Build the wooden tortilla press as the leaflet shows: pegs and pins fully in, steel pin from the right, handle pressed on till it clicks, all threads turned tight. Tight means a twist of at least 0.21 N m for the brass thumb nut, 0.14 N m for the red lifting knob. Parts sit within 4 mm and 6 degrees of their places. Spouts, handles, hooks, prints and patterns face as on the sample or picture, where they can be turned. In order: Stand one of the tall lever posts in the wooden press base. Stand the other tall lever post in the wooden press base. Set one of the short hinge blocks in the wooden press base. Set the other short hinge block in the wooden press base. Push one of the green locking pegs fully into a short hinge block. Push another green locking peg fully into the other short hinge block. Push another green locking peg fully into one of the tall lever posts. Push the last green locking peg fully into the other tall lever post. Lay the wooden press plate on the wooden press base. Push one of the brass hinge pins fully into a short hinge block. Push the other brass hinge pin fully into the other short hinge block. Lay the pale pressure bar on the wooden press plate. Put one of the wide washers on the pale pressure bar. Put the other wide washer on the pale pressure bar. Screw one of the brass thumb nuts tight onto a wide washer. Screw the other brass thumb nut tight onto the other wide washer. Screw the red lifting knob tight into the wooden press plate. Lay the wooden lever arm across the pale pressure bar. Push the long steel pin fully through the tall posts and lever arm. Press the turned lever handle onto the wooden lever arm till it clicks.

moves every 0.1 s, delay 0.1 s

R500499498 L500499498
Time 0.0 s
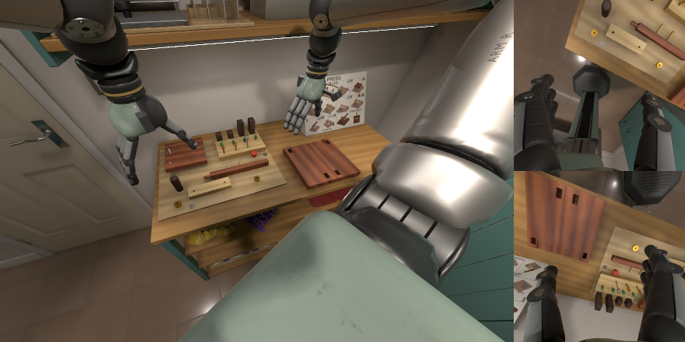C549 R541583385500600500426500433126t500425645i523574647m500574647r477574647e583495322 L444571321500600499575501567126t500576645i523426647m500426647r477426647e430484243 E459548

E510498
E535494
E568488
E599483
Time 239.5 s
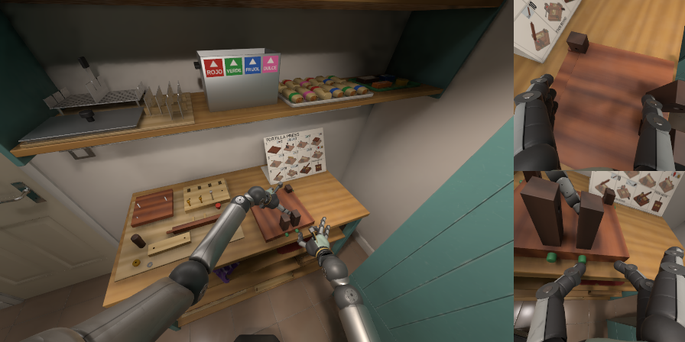C542 R557681351490551586588465531054t500465649i523594636m500536651r477595636e565639211 L526673388548574547560511421126t500576645i523426646m500426647r477426647e456624282 E500541

Rt500473495i500491504m500524495
Rt500485496i500498500m500512497r500498500
hold
Ri500504497r500504497
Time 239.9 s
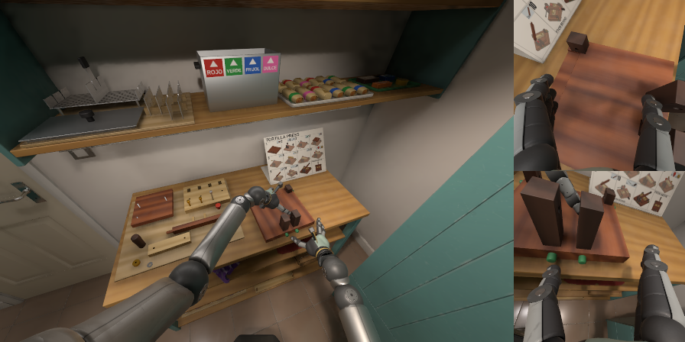C542 R557681351490551586588464531126t500428646i523574648m500573647r477575648e565639211 L526673388548574547560511421126t500576645i523426646m500426647r477426647e456624282 E500541

R499495499t500502499i500497498m500496500r500497498 L499495499t500496500i500504500m500503500r500504500
R499489499t500506499i500494498m500493500r500493498 L499487499t500493500i500508500m500507500r500507500
R499479499t500509500i500490498m500490500r500490498 L499476499t500490500i500510500m500510500r500510500
R500467499t500510500i500493498m500490500r500493498 L500466499t500490500i500510500m500510500r500510500
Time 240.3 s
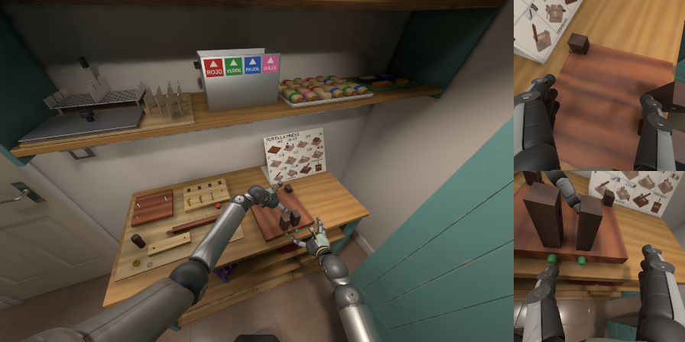C542 R557679351490551586588464531123t500428645i523569649m500569647r477569649e565639211 L526670388548574547560511421125t500572646i523430647m500430647r477430647e456624282 E500541

R500458499t500509500i500493499m500490500r500493499 L500464499t500491500i500510500m500510500r500510500
R500456499t500508500i500492500m500489500r500492500 L500471499t500493500i500510500m500510500r500510500e502495505
R500462499t500506500i500490500m500489500r500490500 L499483499t500494499i500511500m500510499r500511500
R499473500t500506500i500489500m500489500r500489500 Lt500494499i500511500m500510499r500511500
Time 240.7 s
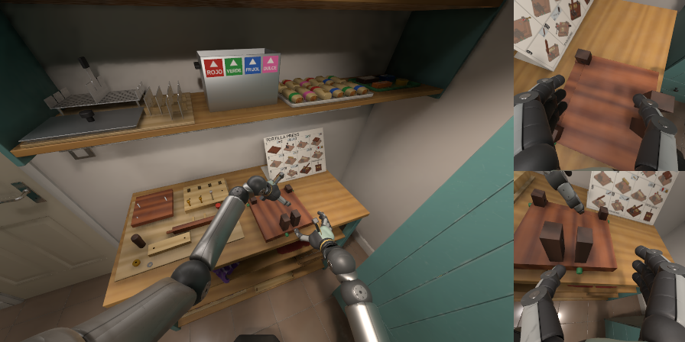C542 R557663351490551586588465531100t500439646i523559647m500557647r477559647e566639211 L527657388548574547560511421101t500561646i523443647m500443647r477443647e457623283 E500541

R499485500t500507500i500489500m500489500r500489500 L499498499t500493499i500512500m500510500r500511500
Rt500507499i500489500m500489500r500489500 Lt500492500i500512500m500511500r500511500
R499498499t500508499i500489500m500489500r500489500 Lt500491500i500512500m500512500r500512500
Rt500509500i500489500m500490500r500488500 Lt500491500i500510500m500512500r500511500
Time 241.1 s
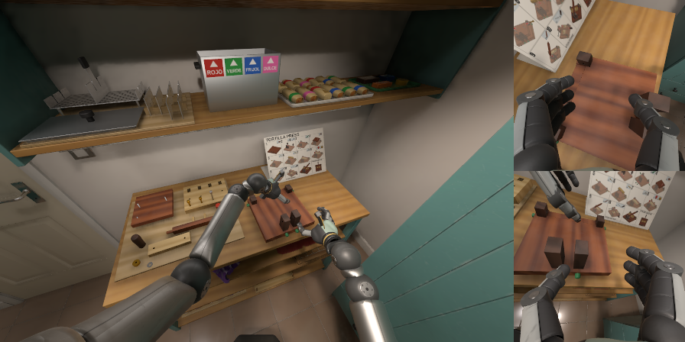C542 R557656351490551586588465531080t500446646i523546647m500543647r477546647e566639212 L526656388548574547560511421082t500554645i523457647m500455647r477456647e457623283 E500541

Rt500509500i500490500m500495500r500495500 Lt500490500i500505500m500505500r500505500
Rt500510500i500495500m500496500r500495500 Lt500490500i500504500m500505500r500504500 B500501500
Rt500510500i500496500r500496500 Lt500490500 B503507505
Rt500510500 Lt500495500i500501500m500501500r500501500 B507517513
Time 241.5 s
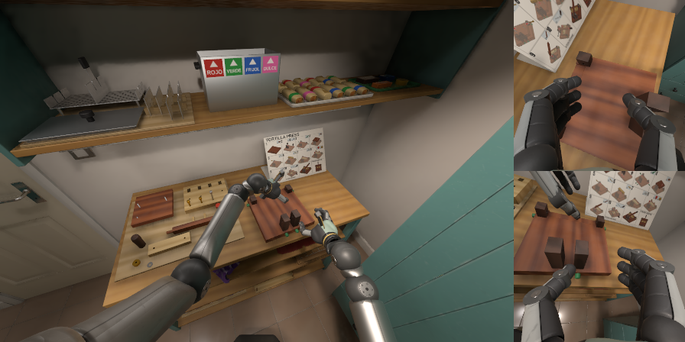C542 R557656351490551586588465531062t500455645i523535647m500535647r477537647e566639212 L526656388548574547560511421062t500544645i523465647m500464647r477465647e457623283 E500541

Rt500503499i500496499m500497499r500497499 Lt500493499i500505499m500505499r500505499 B511528522
Rt500513497i500492498m500492498r500492498 Lt500499500i500501500m500501500r500501500 B515539530
Rt500502500i500501500m500500499r500499500 Lt500496500 B518548538
Rt500501500m500502500 Li500498500 B520555542
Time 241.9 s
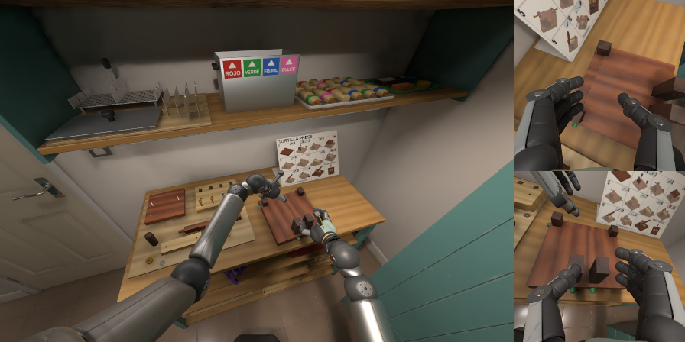C542 R555656352490551586588465531049t500464645i523530646m500531646r477531646e563639213 L525656388547575547560511421051t500537645i523469646m500468646r477468646e455623284 E500541

Rt500498501i500504501m500504501r500503501 Lr500499500 B522559546
Rr500502500 B523561548
B522561548
B521559546
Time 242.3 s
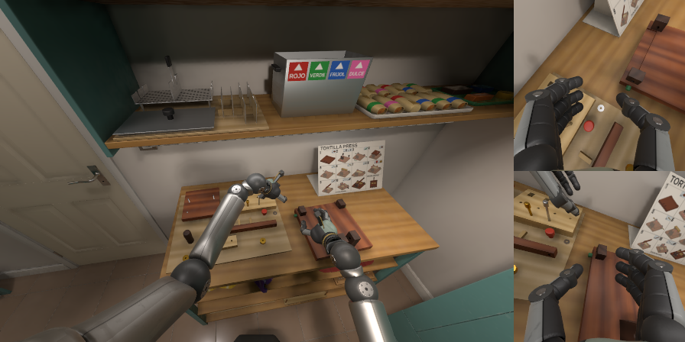C542 R557656351490551586588465531049t500466645i523533647m500533646r477532647e566639212 L526656387548574547560511421050t500535645i523467646m500468647r477467647e457623283 E500541

B520555543
B518548538
B514539531
B511529523
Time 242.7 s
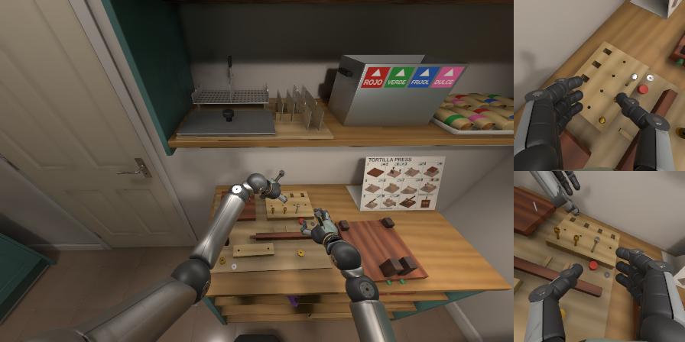C542 R558656351490551586588464531050t500465645i523533647m500533647r477533646e568639211 L527656387548574547560511421050t500535645i523467646m500468647r477467647e459623282 E500541

B507517514
hold
hold
hold
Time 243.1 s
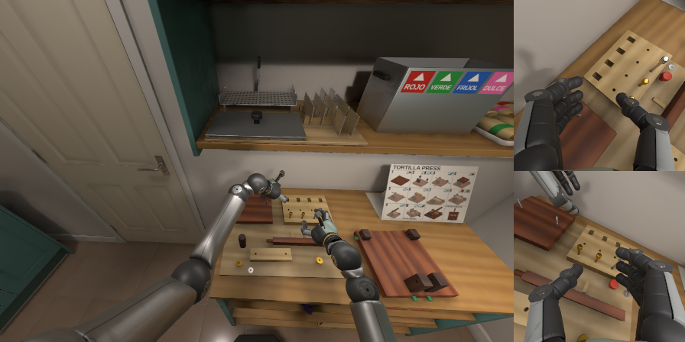C542 R558656351491551586588464531050t500465645i523533647m500533647r477533646e568639211 L527656387548574547560511421050t500535645i523467646m500468647r477467647e459623283 E500541

hold
hold
hold
hold
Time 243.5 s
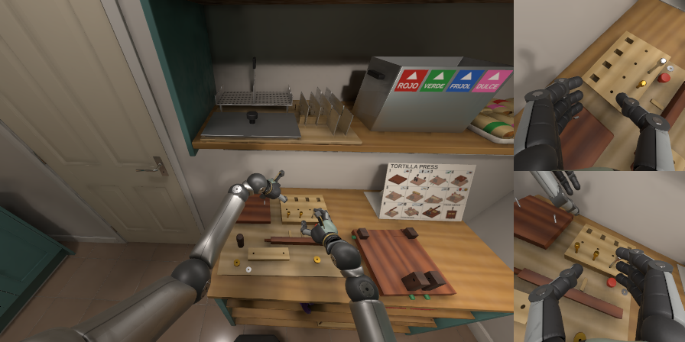C542 R557656351490551586588465531050t500465645i523533647m500533647r477533646e566639212 L526656388548574547560511421050t500535645i523467646m500468647r477467647e457623284 E500541

hold
hold
R495498509496505499500 L494497500499493506500
R488497521492510499500 L485495502496485511500
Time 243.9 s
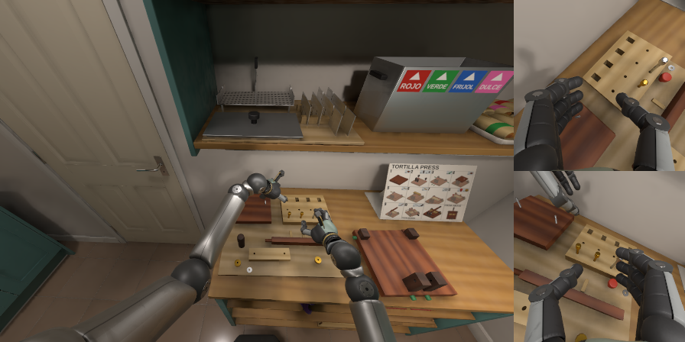C542 R557656351490551586588465531050t500465645i523533647m500533647r477533646e566639212 L526656388548574547560511421050t500535645i523467646m500468647r477467647e457623283 E500541

R478496532486512504500 L473494503491479509500
R469497537480511508500 L462496504487476505500
R464497538475506506500 L457496504482478502500
R466498536472500501500 L456497504477481500500
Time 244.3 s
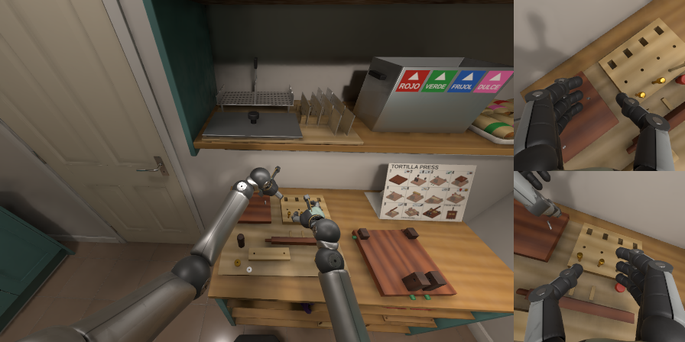C542 R549656363499566575594475523050t500465645i523533647m500533647r477533646e556642234 L516654389525585547579510439050t500535645i523467646m500468647r477467647e458621286 E500541

R470499533472498500500 L457499503475484498500
R470498531472499503500 L456501501476486495500
R467497528473506513500 L454502499479485490500
R466497525475513522500 L454503499482482486500
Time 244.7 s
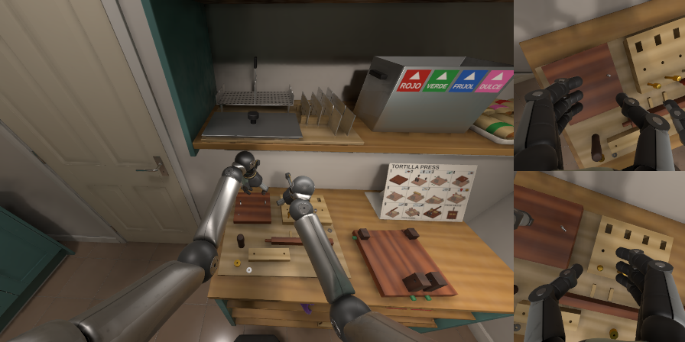C542 R535656377496591542594489531050t500465645i523533647m500533647r477533646e554633271 L496655390520596521591489461050t500535645i523467646m500468647r477467647e462613292 E500541

R466500521476515528500 L454504499484483484500
R469502518476514529500 L458504499486485484500
R476502514481509519500 L470503500489488491500
R484500511487504507500 L481501500492492498500
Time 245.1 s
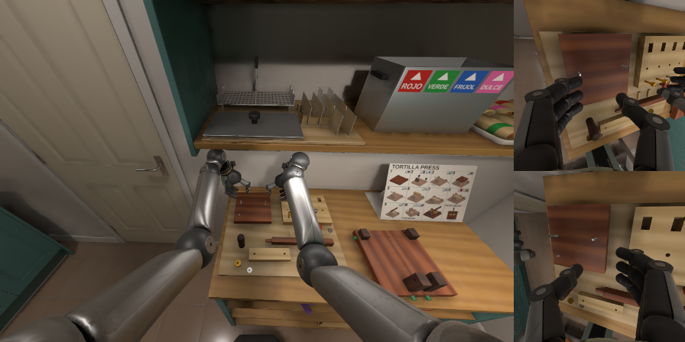C542 R521657387466593510594534508050t500465645i523533647m500533647r477533646e537613293 L478657390539592504592461489050t500535645i523467646m500468647r477467647e460608297 E500541

R494500505494502501500 L492498499496496501500
R500499499 L498498497
hold
L500499498500500500500
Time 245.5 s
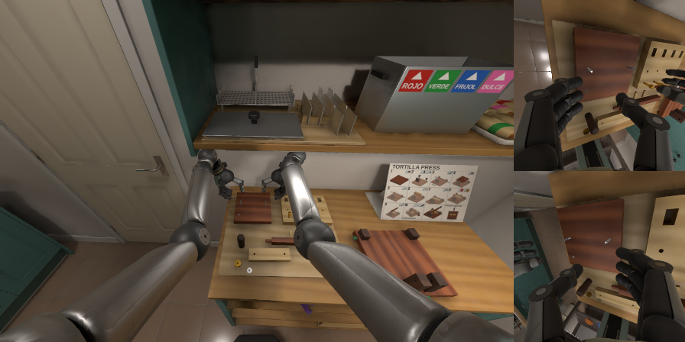C542 R516657389460591500591540500050t500465645i523533647m500533647r477533646e535603300 L472657389541591500591459500050t500535645i523467646m500468647r477467647e457606299 E500541

L500499499
hold
hold
L501499499
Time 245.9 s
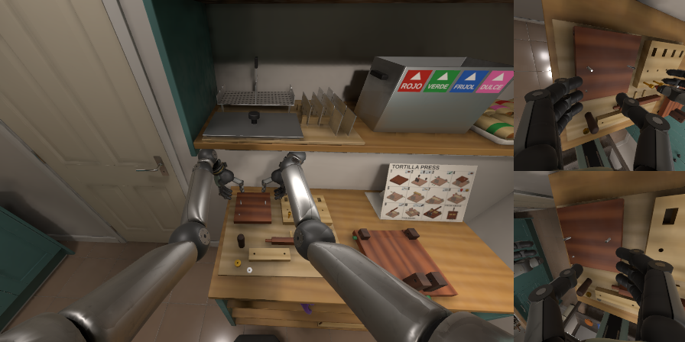C542 R516657390460592500592540500050t500465645i523533647m500533647r477533646e535603300 L472657390541591500591459500050t500535645i523467646m500468647r477467647e457606299 E500541

R502499498
hold
hold
hold
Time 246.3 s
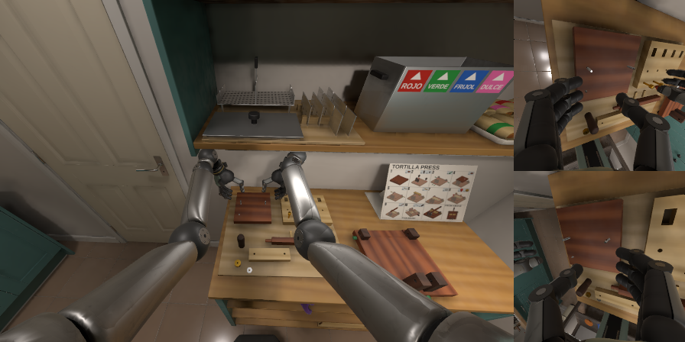C542 R516657390460592500592540500050t500465645i523533647m500533647r477533646e535603300 L472657390541591500591459500050t500535645i523467646m500468647r477467647e457606299 E500541

R500501499 L500501499
R500507498e502504504 L501507498e495504505
R500515498e502514503 L501515498e496513504
R501522498e502518503 L500523498e497518503
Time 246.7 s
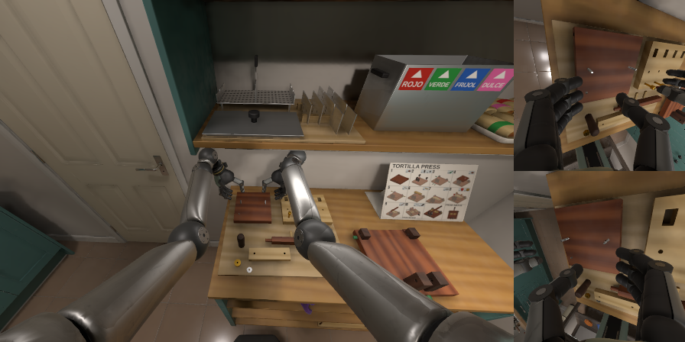C542 R516658390460592500592540500050t500465645i523533647m500533647r477533646e535602301 L472658390541591500591459500050t500535645i523467646m500468647r477467647e456604300 E500541

R501524499e502516504 L500524499e496517503
R501522499e502516503 L500522498e496517503
R500518498e502516503 L500518498e497516503
R500515498500500500500e501515503 L501515498e498516503
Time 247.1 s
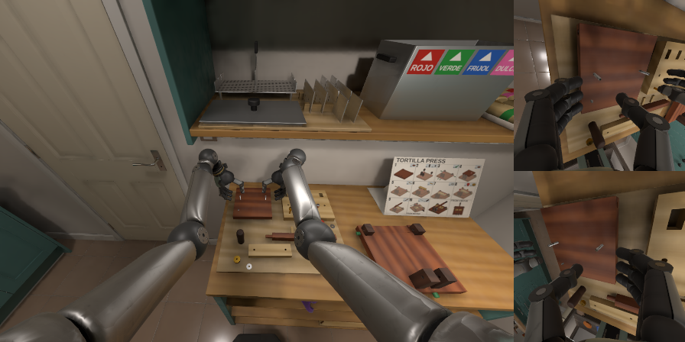C542 R516659390460592500592540500050t500465645i523533647m500533647r477533646e536602300 L472659390541591500591459500050t500535645i523467646m500468647r477467647e456605300 E500541

R500509498e501513504 L501509498e499513504
hold
hold
hold
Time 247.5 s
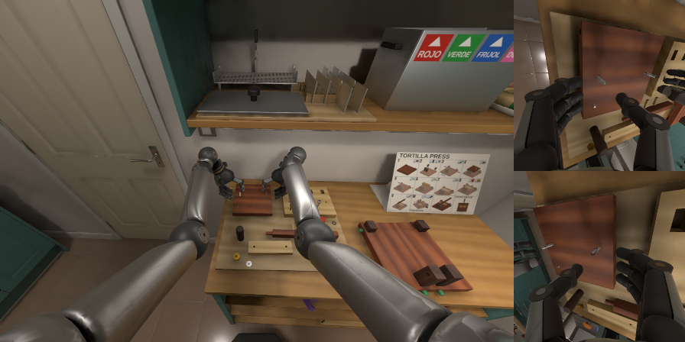C542 R516657390460592500592540500050t500465645i523533647m500533647r477533646e536603300 L473657390541591500591459500050t500535645i523467646m500468647r477467647e456605300 E500541

hold
hold
R500499498 L500499498
Re501501503 L500498498e499501503
Re501505503 Le500505504
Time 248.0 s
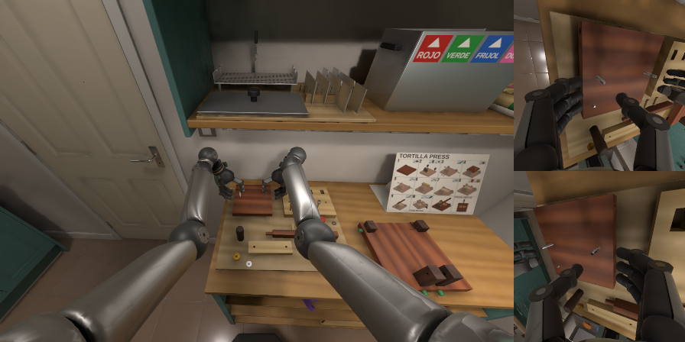C542 R516657390460592500592540500050t500465645i523533647m500533647r477533646e536603300 L472657390541591500591459500050t500535645i523467646m500468647r477467647e456605300 E500541

R501498498e501509504 L500498499e500508504
Re502511504 Le501509505
Re502512504 Le501511505
Re502513505 Le502512505
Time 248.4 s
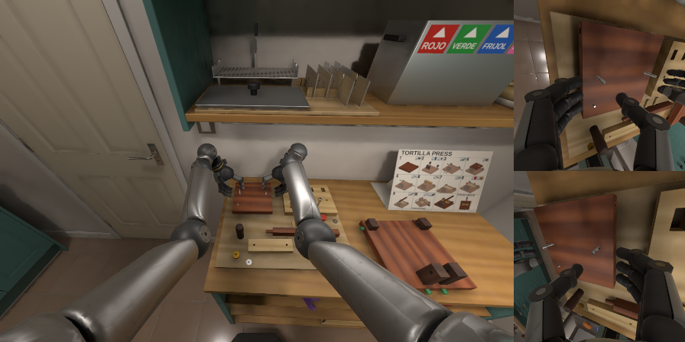C542 R516651390460592500592540500050t500465645i523533647m500533647r477533646e536603301 L472652390541591500591459500050t500535645i523467646m500468647r477467647e458605300 E500541

R500499499e502512505 Le501512505
Re501511505 Le501510505
R501499498e501508505 L501499499e500508504
R501500498e501505504 L500500498e499505504
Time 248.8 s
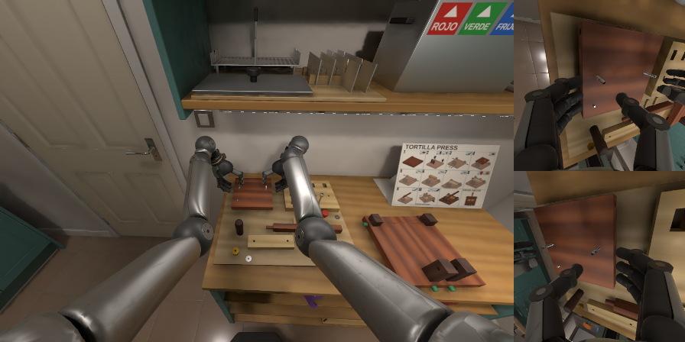C542 R516643390460592500592540500050t500465645i523533647m500533647r477533646e536602301 L472644390541591500591459500050t500535645i523467646m500468647r477467647e459603301 E500541

Re501502503 L500500498e498502504
hold
R500499498
hold
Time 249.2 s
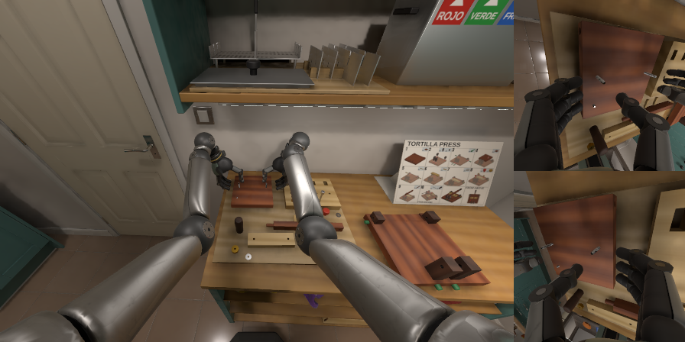C542 R516640390460592500592540500050t500465645i523533647m500533647r477533646e536602302 L472640390541591500591459500050t500535645i523467646m500468647r477467647e460602302 E500541

hold
hold
R499506500 L500506500
R497514502500500501500 L501514501500500501500
R495520502 L501520502
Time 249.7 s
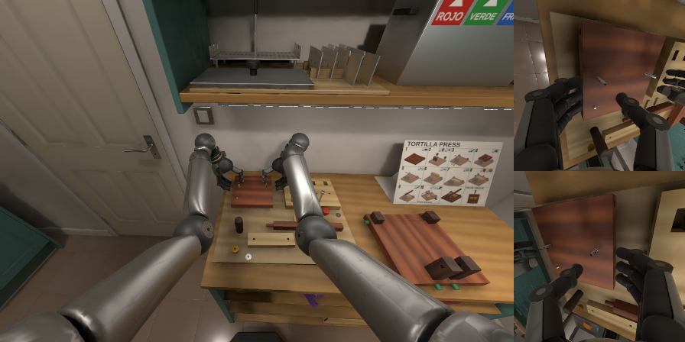C542 R516642390460591500591540500050t500465645i523533647m500533647r477533646e536601302 L472643390541591500591459500050t500535645i523467646m500468647r477467647e460602302 E500541

R495521502 L502522502
R495517500500500500500 L504517500
R495510499 L505510499
R495504498 L506503498
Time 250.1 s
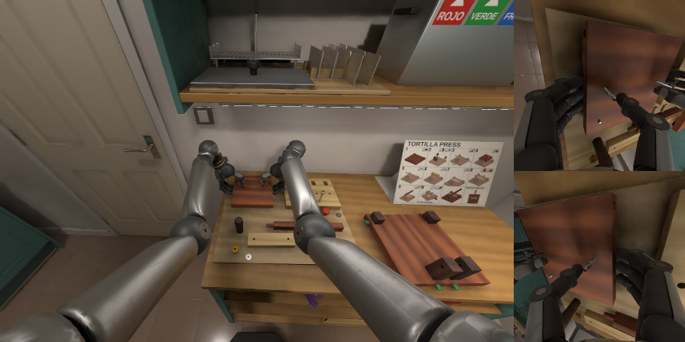C542 R514651391459591499591541500050t500465645i523533647m500533647r477533646e535600302 L474651391540592500592460500050t500535645i523467646m500468647r477467647e457603301 E500541

R496501498 L505500498
R497500498
Rm500499500
Rm500498500 L502500498i500502500r500502500
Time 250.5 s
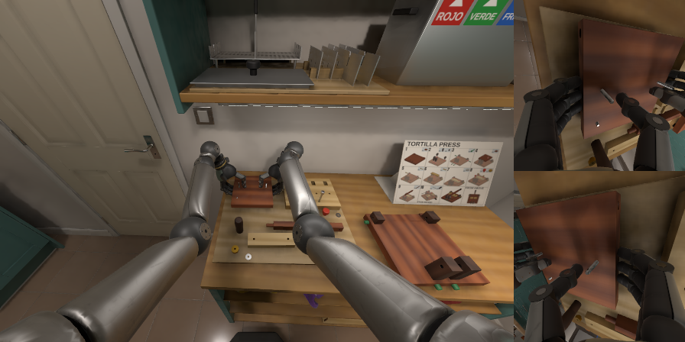C542 R512651392459591500591541499051t500465645i523535647m500535647r477534646e534600302 L475651392540592500592460500052t500535645i523465646m500466647r477466647e457603302 E500541

Ri500498500
Ri500497500m500497500r500498501 Lm500502500
R496500498r500497501 L505500498i500503501
R494500498i500497499r500497500 L507500498r500503500
R492500498i500496499m500496500r500496500 L508500498i500504500m500503500
R492500498r500494499 L509501498m500505500
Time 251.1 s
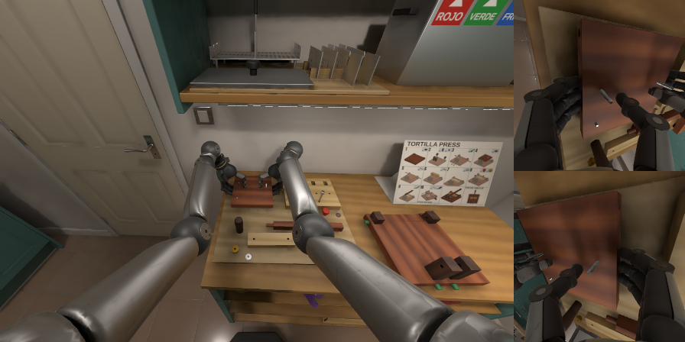C542 R512651392459591500591541499053t500465645i523536647m500536647r477536647e534600303 L475651392540592500592460500053t500535645i523464647m500464647r477464647e458603302 E500541

R492500498i500493499m500493499 L509501498i500507499r500506499
R492501498i500491499m500491499r500491499 L509501498i500508499m500508499r500508499
R491501497i500490499m500490499r500490499 L510501498i500510499m500509499r500509499
Ri500489499m500489499r500488499 Li500511499m500510499r500511499
